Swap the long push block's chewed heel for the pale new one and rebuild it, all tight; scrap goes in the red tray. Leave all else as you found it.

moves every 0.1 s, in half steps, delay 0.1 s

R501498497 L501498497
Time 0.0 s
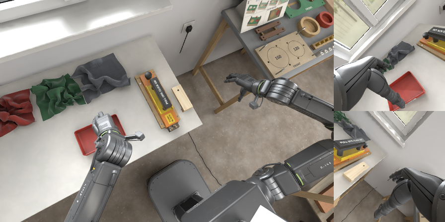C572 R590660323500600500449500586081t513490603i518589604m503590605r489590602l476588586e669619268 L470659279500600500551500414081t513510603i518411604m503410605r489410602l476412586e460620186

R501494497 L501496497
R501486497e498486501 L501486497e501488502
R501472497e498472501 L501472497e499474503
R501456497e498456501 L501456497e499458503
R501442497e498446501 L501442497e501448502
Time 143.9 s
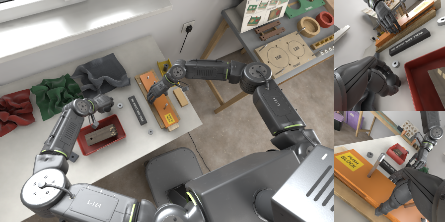C572 R516705326504600493415500448080t513493604i518586605m503585606r490585603l477580590e600636325 L455708311500600500434500425030t513482604i518440605m503440605r490445602l477443592e443628230

Rt500498499 Lt501483496m500505499
Ri500501500l499504498 Li499511498m500506499l500501500
Li500512497
hold
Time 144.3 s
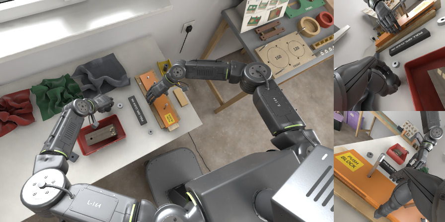C572 R516705326504600493415500448081t513490603i518589604m503589606r490590602l476587586e600636325 L455708311500600500434500425028t512480604i517439606m503439605r490445602l477443592e443628230

hold
hold
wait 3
R503490498
R503474498
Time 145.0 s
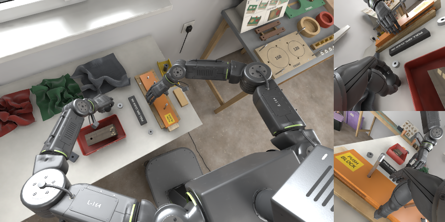C572 R516705326504600493415500448081t513490603i518589604m503589606r490590602l476588586e600636325 L455708311500600500434500425028t512480604i518440605m503440605r490445602l477444592e443628230

R510458486504500502500 L503488498
R524448463512502507500 L503474498
R541452432520504513500e564430520 L504450499
R559462404528506517500 L508424502
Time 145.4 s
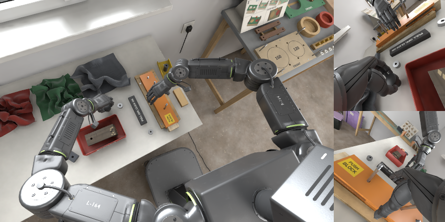C572 R517700323503600497414501449081t513490603i518589604m503589606r490590602l476588586e602632326 L455706311500600500434500425028t512480604i518440605m503440605r490445602l477444592e442628230

R573472390532506520500 L519412514500496500500
R581480387532502520500e562434507 L536416534500488500500
R587486400531500522500e590502498 L557432554500482500500
R598494434533500524500e622550489 L576454575500476500500e513462563
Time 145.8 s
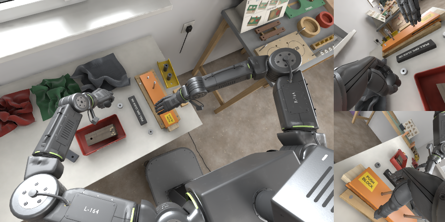C572 R527696309494599516413502451081t513490603i518589604m503589606r490590602l476588586e612617328 L458694314500600500437500423028t512480604i518440605m503440605r490445602l477444592e442623228

R599506468533502524500 L589472588500472500500e524462584
R578526492528502520500 L598482594500470500500
R552544499 L600488594500470500500
R526548500511500505500 L602492593502474499500
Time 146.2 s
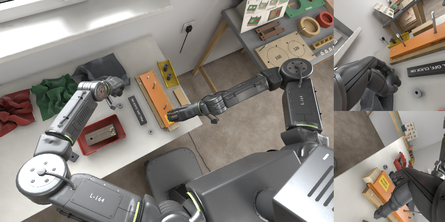C572 R541697304483593531412500452081t513490603i518589604m503589606r490590602l476588586e631626326 L471690327500600499448499414028t512480604i518440605m503440605r490445602l477444592e445617240

R512542500 L603494591502478499500e565464610
R503534498 L608498587503484501500e573470608
R502526499 L609498582e579482606
R502518499 L606500574
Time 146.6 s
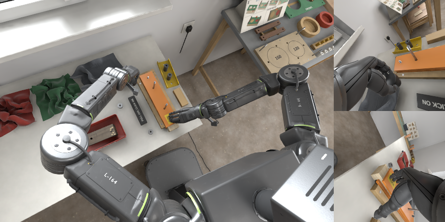C572 R543703304481592534412500452081t513490603i516590604m503589606r490590602l476588586e635633324 L487689342500600500459500409028t512480604i518440605m503440605r490445602l477444592e454612256

L593504561t503483496m501506498
Ri503498501 L567512544502498499500
Ri503497501 L540516529
Ri504496502m502499500 L519514514
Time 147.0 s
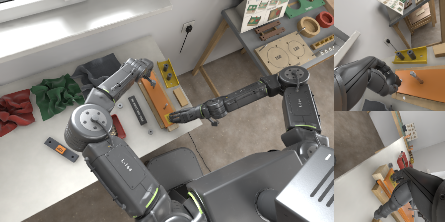C572 R543704304479592533412498452081t513490603i515592603m502590605r490590602l476588586e636634324 L501690351500600500460500408028t513481604i518440605m504440605r490445602l477444592e464611269

hold
Ri504495502 L503504501
Ri505494502
hold
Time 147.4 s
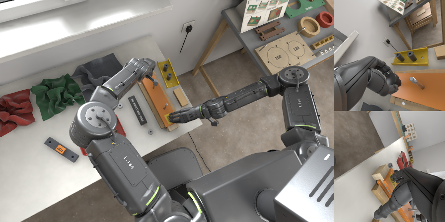C572 R543704304479592533413497452081t513489603i515591603m503590605r490590602l476588586e636634323 L503692353500600500460500408028t513481604i518440605m504440605r490445602l477444592e467613271

hold
Ri506493503m501499501
Lt501483496
Ri506492503
Ri507492503 L495500496
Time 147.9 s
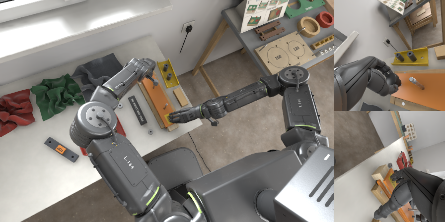C572 R543704304479592533412497452081t513489603i516591603m504590605r490590602l476588586e636634323 L503692353500600500460500408028t513481605i518440605m504440605r490445602l477444592e467613271

hold
hold
Ri507492503
L499498498
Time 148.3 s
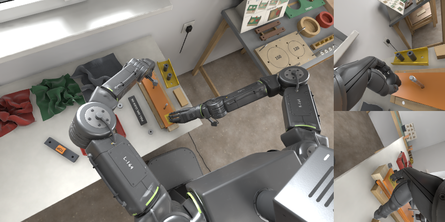C572 R543704304479592533412497452081t513489603i516590604m504589605r490590602l476588586e636634323 L502692352500600500460500408028t513481605i518440605m504440605r490445602l477444592e466613271

hold
Ri508491502m500500501
Ri508491502
Ri508491503m499500500
hold
Ri508490503
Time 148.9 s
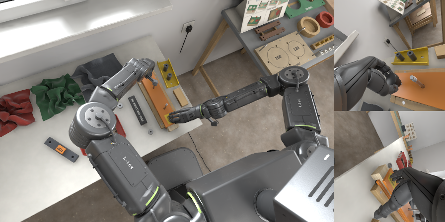C572 R543704304479592533412497452081t513490603i517591603m504590606r490590602l476588586e636634323 L502692352500600500460500408028t513481605i518440605m504440605r490445602l477444592e466613271

Ri508489503
L499502498
L499506498
Ri507489503 L500510500
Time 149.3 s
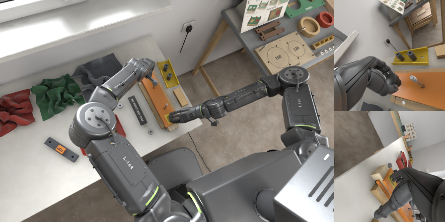C572 R543704304479592533412497452081t513490603i517591604m503589606r490590602l476588586e636634323 L502692352500600500460500408028t513481605i518440605m504440605r490445602l477444592e466613271

Ri507488503 L500512500
L500510500
L498506501
Ri507487503 L497502499
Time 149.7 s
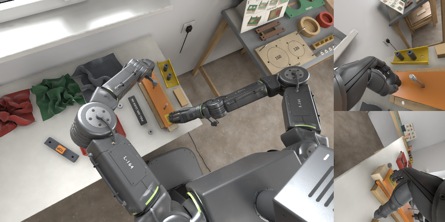C572 R543704304478592533412497452081t513490603i517590603m503589606r490590602l476588586e636634323 L502694353500600500460500408028t513481605i518440605m504440605r490445602l477444592e467614271

Ri507486503 L495500496
Ri507484504 L497500492
L502500492
L506500494t500483496m500506498
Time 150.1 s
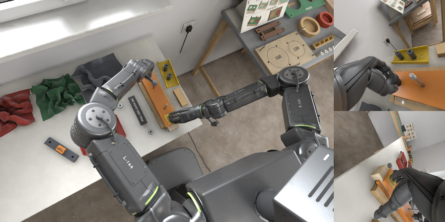C572 R543704304478592533412497452081t513490603i517590603m503589606r490590602l476588586e636634323 L502694353500600501460501408028t513481605i518440605m504440605r490445602l477444592e466615271

L508500497e502508503
L506500501e501514502
L502500503e501516502
L498500504e501514502
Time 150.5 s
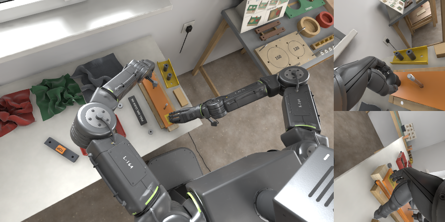C572 R543704304478592533412496452081t513490603i518590604m503589606r490590602l476588586e636634323 L502694352500600501460501408028t512481605i518440605m503440605r490445602l477444592e466615271

L497502499
L498502497
Ri507485503
hold
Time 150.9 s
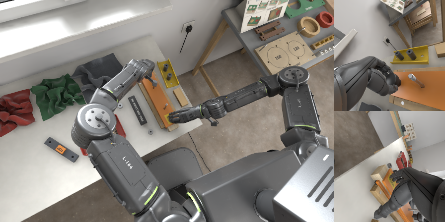C572 R543704304478592533412496452081t513490603i518589604m503589606r490590602l476588586e636634323 L502694353500600500460500408028t512481605i518440605m503440605r490445602l477444592e466616271

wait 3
L502500499
hold
hold
Lt502483496
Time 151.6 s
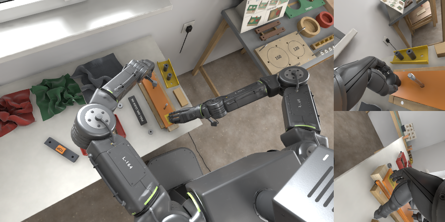C572 R543704304478592533412496452081t513490603i518590604m503589606r490590602l476588586e636634323 L502695353500600500460500408028t512481605i518440605m503440605r490445602l477444592e466616271

hold
hold
hold
L502502496500508500500t502486496i499509498
L501504494500516500500t501494499i499504499m500502499
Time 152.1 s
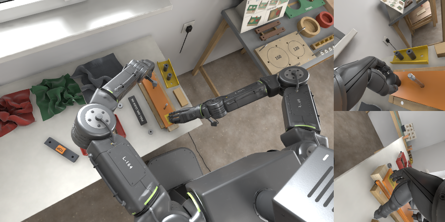C572 R543704304478592533412496452081t513490603i518589604m503589606r490590602l476588586e636634323 L502695353500600500460500408028t512481605i518440605m503440605r490445602l477444592e466616271

Ri508485503 L501504494500528500500t500501500i500499500m500499500
Ri508485504 L499502496500536500500r500499500l500499500
L501502497500542500500
L497500499500542500500
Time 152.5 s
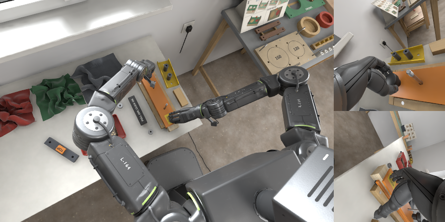C572 R543704304478592533412496452081t513490603i518590604m503589606r490590602l476588586e636634323 L502695353500600500450500413031t513482605i518438605m503438605r490445602l477444592e465621270

L483500514500534500500
Ri507485503 L472500523500526500500
L484502501t499499500i500502500m500501500
L510502467m500502500e483490485
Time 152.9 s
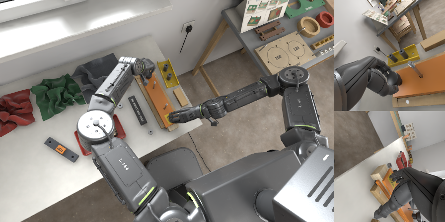C572 R543704304478592533412496452081t513490603i518590604m503589606r490590602l476588586e636634323 L500695354500600500434500425032t513482605i518437606m503439605r490444602l477443592e466628270

L546500439i500503500
L572500431
L561502458i500506499
L532502498i500502500m501506499
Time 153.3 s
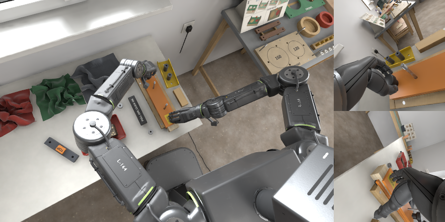C572 R543704304478592533412496452081t513490603i519590604m503589606r490590602l476588586e636634323 L504695349499600501432500427031t512481605i518439606m503436606r488439603l477443592e464625268

Ri506485504 L484500551m500502500r501507498
L444500582r501505499
L422502568499500498500m500499500
L422500530t495499500r500499500l500499500
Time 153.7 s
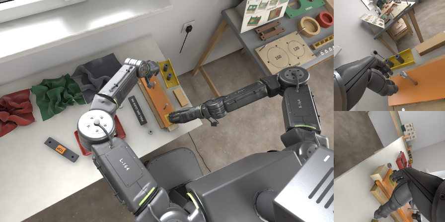C572 R543704304478592533412497452081t513490603i518589604m503589606r490590602l476588586e636634323 L506696353500600500431499427030t517484605i518441606m503441605r490445602l477443592e467628271

L458502480t491492499i500499500r499497500e474496479
L508502435r499495500l500496500
L558498417r500495500l500496500
L587500421t501499500i500504499
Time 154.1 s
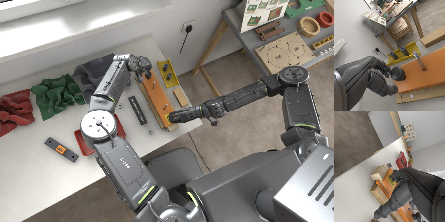C572 R543704304478592532412496452081t513490603i519590604m503589606r490590602l476588586e636634323 L497696355500600500432500427031t512482605i518437606m503440605r489443602l477441592e466629269

R503514498504500492500 L579502460i501512499
Ri505485503 L547502510i500505499m501509498
L491500559i500501500m500503499r501505500
Ri505486503 L445500584i500499500
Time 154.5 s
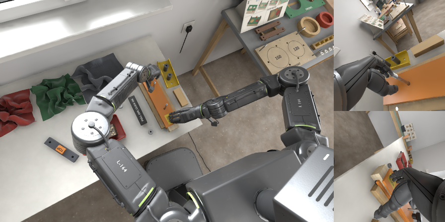C572 R543704303478592533412496452081t513490603i518589604m503589606r490590602l476588586e636634323 L508696347500600500432500427028t513481605i518442605m503440605r490439602l477439592e464625268

L419502563m500499500e538536525
L418500528t493498499
L455502479t489490499r500499500
L506502436t495494499
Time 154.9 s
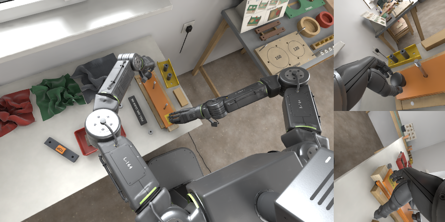C572 R543704303478592533412496452081t513490603i518589604m503589606r490590602l476588586e636634323 L499696357500600499432500427033t516486605i518441605m503440605r490441602l477439592e470630272

L558498417t499498500
L587500421e471456478
L579502460t500501500i501511499
L547502510m501509499r500505499
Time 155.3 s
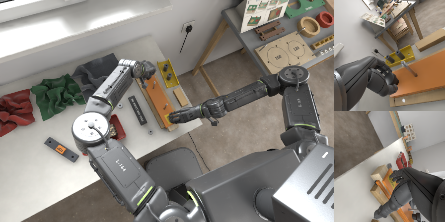C572 R543704304478592532413496452081t513490603i519590604m503589606r490590602l476588586e636634323 L504696349500600501432500427033t512480604i518437606m502433606r489435603l477439592e463626267

L489500560i500501500m500503500r500505499
L443502585m500501500
L417502564i500499500m500499500r501500500
L418500528r500499500
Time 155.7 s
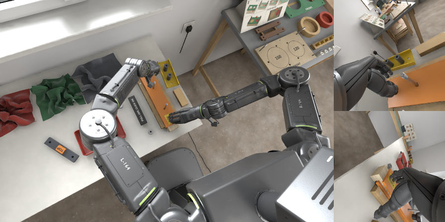C572 R543704303478592533412496452081t513490603i518589604m503589606r490590602l476588586e636634323 L506696353500600499431499427029t519483604i518441605m503441605r489440602l477439592e468628271

L454502478t490490500
L506502436t495494499e445474460
L558498417t499498500
L587500421
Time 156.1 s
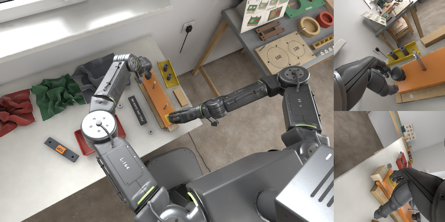C572 R543704303478592532413496452081t513490603i518589604m503589606r490590602l476588586e636634323 L497696355500600500432500427030t513481604i517437605m503440605r489440602l477439592e466630269

L579502460i501511499
L546502508i500505500m501509499r501504500
L489500560i500501500m500503500r501505499
Ri505486503 L445500584i500499500r500502500
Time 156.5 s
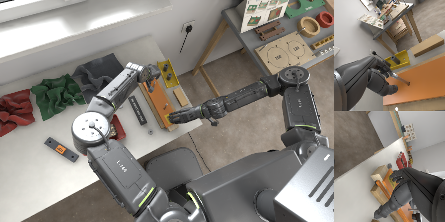C572 R543704303478592533412496452081t513490603i518589604m503589606r490590602l476588586e636634323 L508696347500600500432500427027t512481604i518442605m503440605r489439602l477439592e464625268

L420502564m500499500
L418500528
L452502479t489491500e470494477
L503502436t494493499r500499500
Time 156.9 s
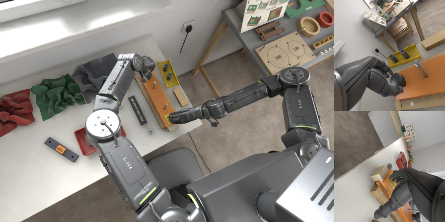C572 R543704303478592533412496452081t513490603i517588604m503589606r490590602l476588586e636634323 L499696357500600499432500427033t517486605i518441605m503441605r489440602l477439592e470631272

L558500417t498498499
L587500421t499500500
L579502460i501511499m501504499
Ri503485504 L547502510m502509498r501504499
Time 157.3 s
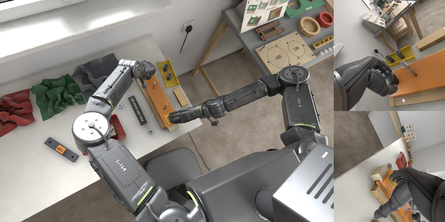C572 R543704304478592532413496451081t513490603i519590604m503589606r490590602l476588586e636634323 L503696349500600501432500427033t512480604i518437605m502433606r488436603l477439592e463626267

L490500562i500501500m501503499r501506499
L445500584m500501500r500502500
L419502563m500499501
L417502526r500499500e509518503
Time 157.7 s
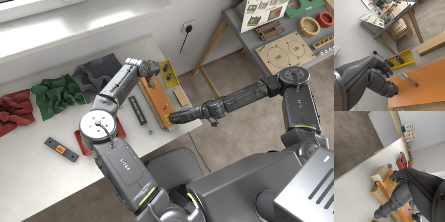C572 R543704303478592533413496452081t513490603i517588604m503589606r490590602l476588586e636634323 L506696353500600499431499427029t519483605i518441605m504441605r489441602l477439592e468629271

L452502479t489491499
L504502437t494493499
Ri505487503 L556498418t498498499
L588500423t499500500e472460483
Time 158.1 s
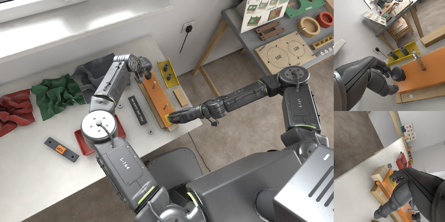C572 R543704303478592532413496451081t513490603i518589604m503589606r490590602l476588586e636634323 L497696354500600500432500427030t513481604i517437606m504440606r489440602l477439592e466630269

Ri504486503 L579502460i501511499
L546502508m501509498
L489500560i500501500m500503499r501505500
L443500585i500499500m500500499r500501500
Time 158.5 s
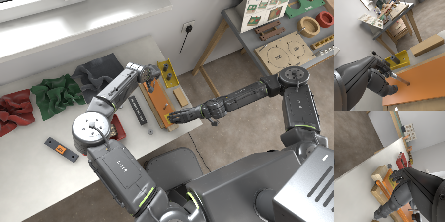C572 R543704303478592533413496452081t513490603i517589604m503589606r490590602l476588586e636634323 L508696347500600500432500427028t512481604i518441605m504440606r489439602l477439592e464625268

L421502566m500499500
L420502531
L461502485t489490499e478498481
L514502445t494493499e454474463
